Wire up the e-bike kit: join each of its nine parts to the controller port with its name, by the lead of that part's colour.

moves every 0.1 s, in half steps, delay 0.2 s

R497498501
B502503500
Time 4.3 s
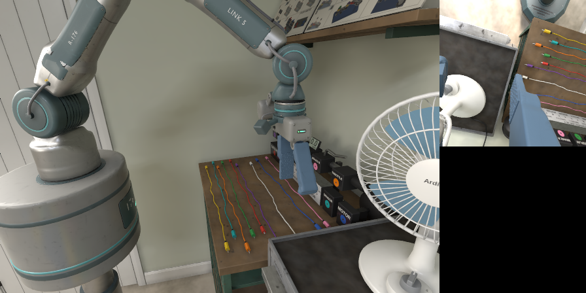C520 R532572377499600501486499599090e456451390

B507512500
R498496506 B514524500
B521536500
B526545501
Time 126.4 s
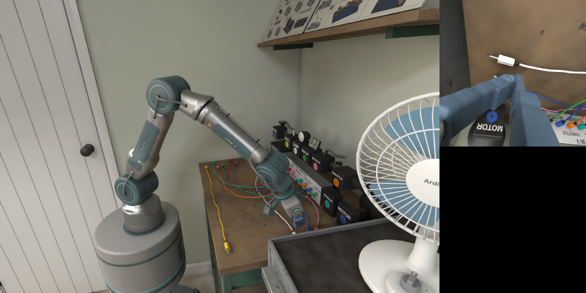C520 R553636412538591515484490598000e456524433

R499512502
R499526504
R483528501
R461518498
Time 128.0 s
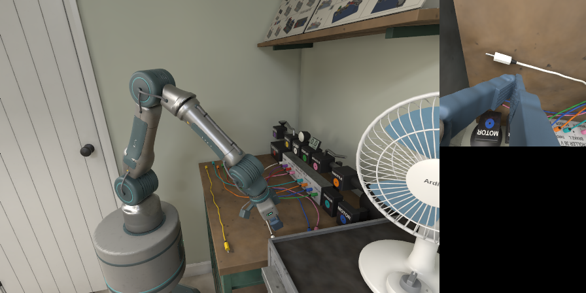C520 R538635411540590515488489599000e444518435

R606502522509526486500
R590504521506522487500
R565502515504514489500
R541502509503510490500
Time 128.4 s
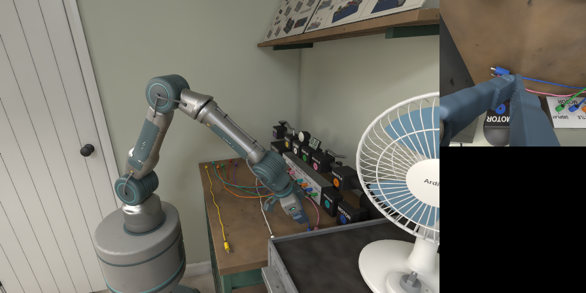C520 R561635415549586512504484599000e455523435

R518498504
hold
R499498502
hold
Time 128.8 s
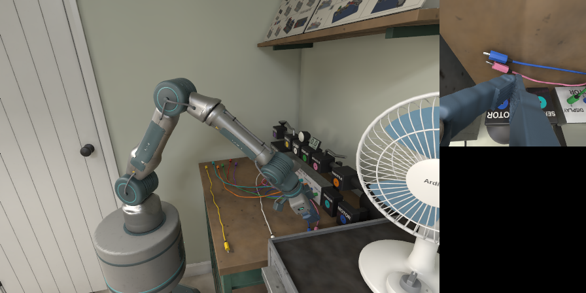C520 R568636417553584510510482598000e460526436

hold
R498508499
R498518499
R491524501
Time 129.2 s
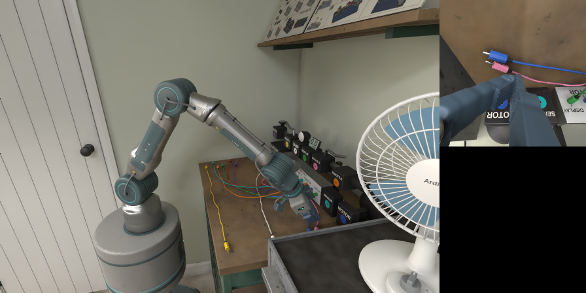C520 R569636417554584510509482598000e461526436

R479522506
R463512511
R451502514
R445498514
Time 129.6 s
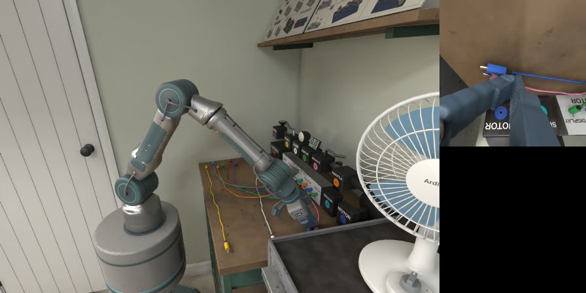C520 R567641417554584510509482598000e462527435

R444498516
R446498516
R451498516
R460500512
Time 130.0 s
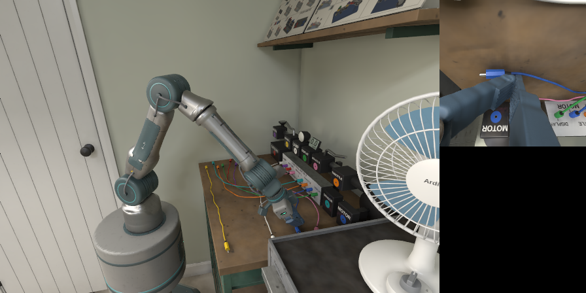C520 R555641420554584510509482598000e455523437

R472498510
R486484504
R499470502499500502500
R527462496499498508500
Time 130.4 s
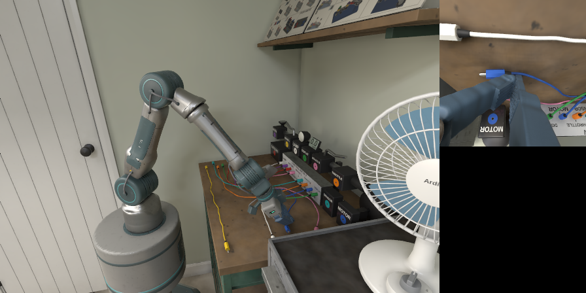C520 R548641422554584510510482598000e450520438

R552466489497496516500
R578482481494496523500
R590496477493498527500
R583506478493498527500
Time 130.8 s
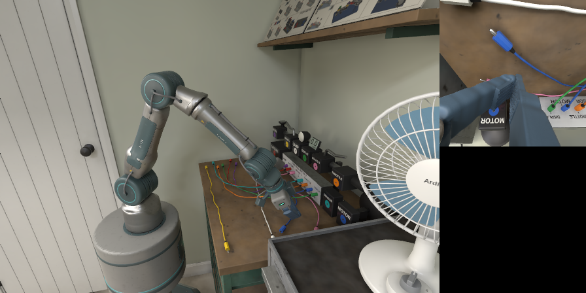C520 R556634420547588510509484598000e451520439

R565508481493500521500
R546506488496500513500
R532502493498498508500
R516500497
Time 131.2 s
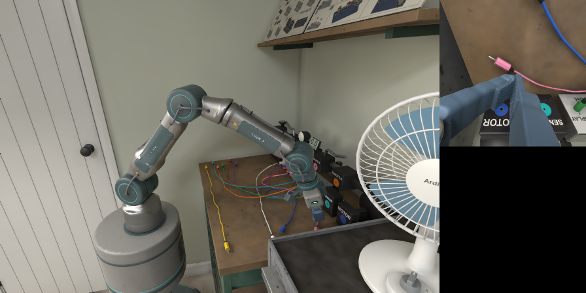C520 R572636416530595507510490599000e469532436

hold
hold
R497510501
R497522501
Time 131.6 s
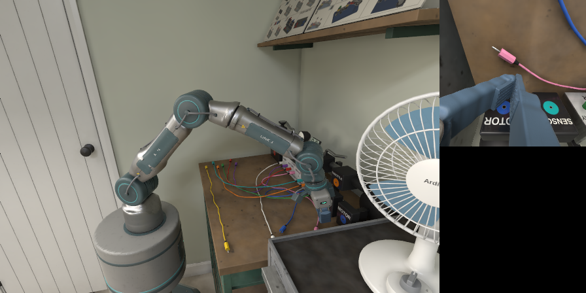C520 R575637415527596507509490599000e474536435

R484526503
R467516506
R451506509
R446500512
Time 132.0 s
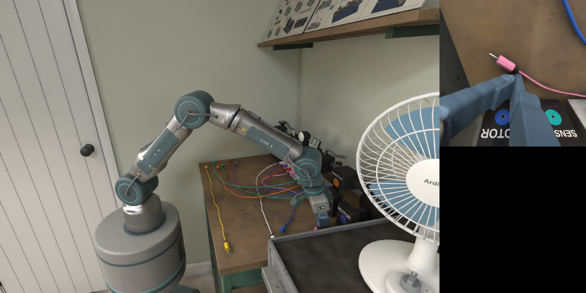C520 R574642415528596507509490599000e474537435

R455498510499502502500
R466496508
R484482505
R493466502500502500500
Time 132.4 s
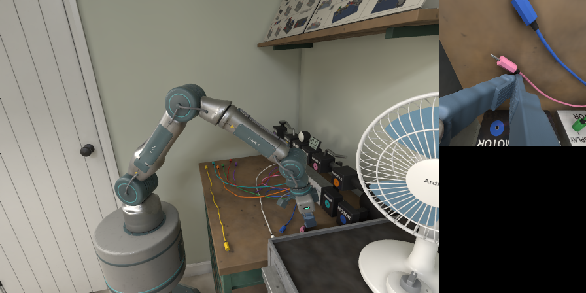C520 R564642417528596506510491599000e468531436

R498454499502518501500
R496454501505536504519
R493458502509550505500
R491466501511558504500
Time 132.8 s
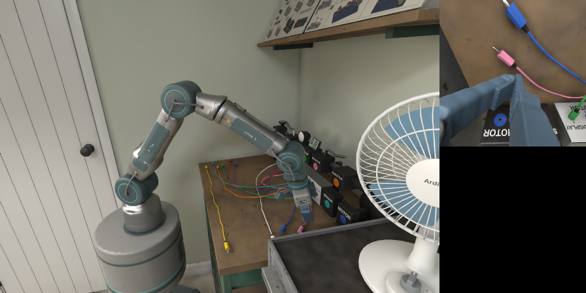C520 R563635417528596505519490598000e465529437

R492470499512562502500
R491470501512564502500
R489470501513564500500
R491472501511562497500
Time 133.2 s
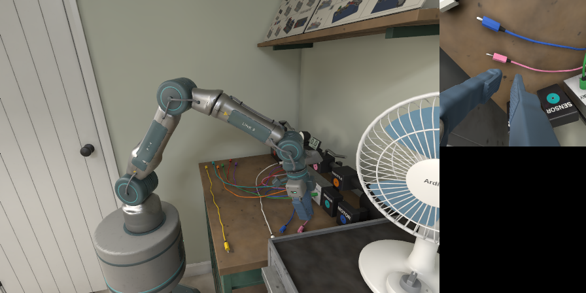C520 R561629417526597501558483580019e462526439

R491480501509562497500
R491490501510562495500
R491504501511562493500
R491514501511562493500
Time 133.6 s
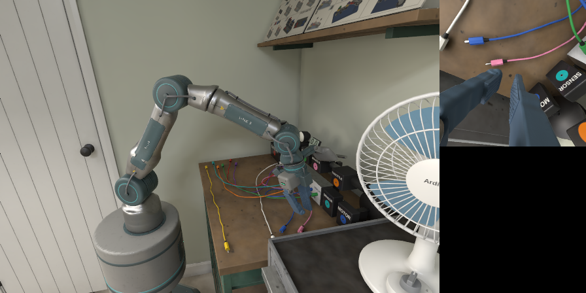C520 R560625417526596498584478550019e459524441

R492520499509562492500
R492522499508562490500
R492520499506560489500
R491520501504558489500
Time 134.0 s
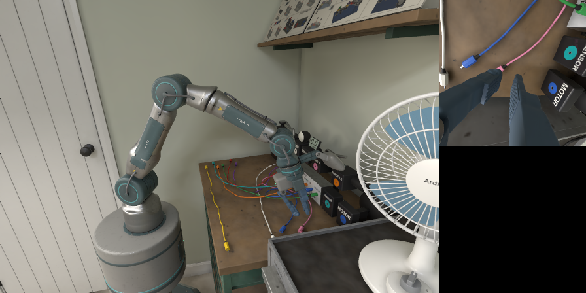C520 R558628417529595491596471500019e457523442

R491518501503552490500
R494514500502542492500
R496510501502530494500
R496506501499520496500
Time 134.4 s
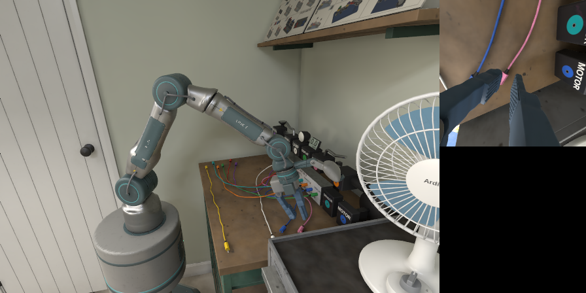C520 R557633417530594482586465462019e457523444

R496500501499512497500
R497498501500504500500
hold
hold
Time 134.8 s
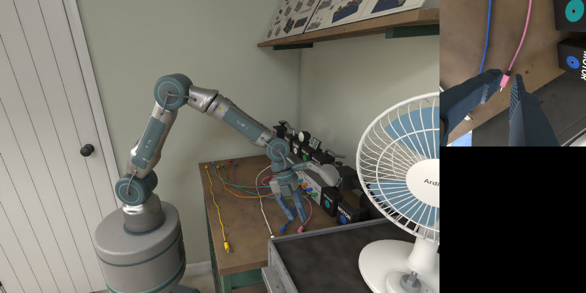C520 R557634416530593478579463451019e458523445

R499506497500506500500
R499516496500510500500
R502526494500512500500
R504530493500512500500
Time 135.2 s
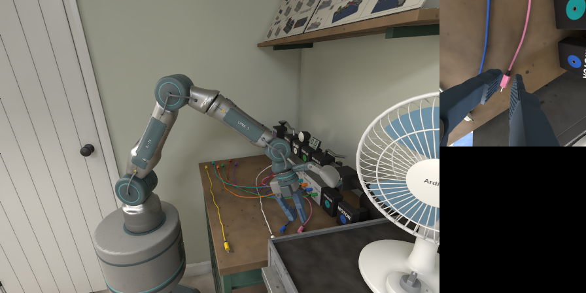C520 R557636416529593478578464449019e459524445

R504528493498508499500
R504520495498504499495
R501514498
R501510498
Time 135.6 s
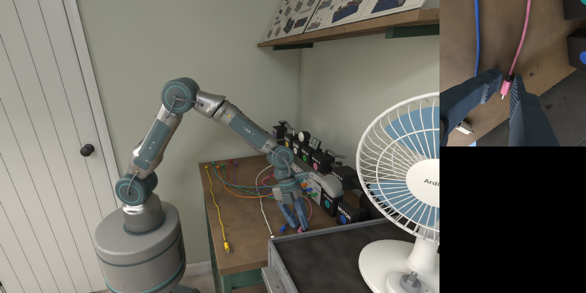C520 R558641415527593476575464444019e463526444

R503510499
R503506499501500498495
hold
hold
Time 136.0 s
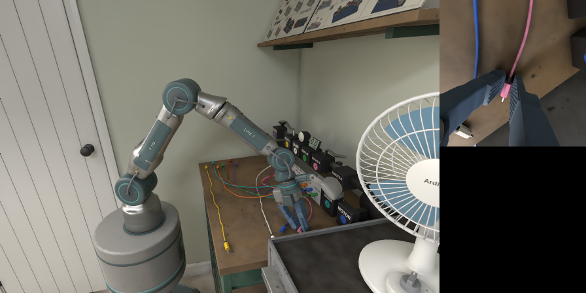C520 R558643414527593476574464444014e465527444

R498504499
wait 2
R498486499
R497464501500496500500
R500426506500486500500
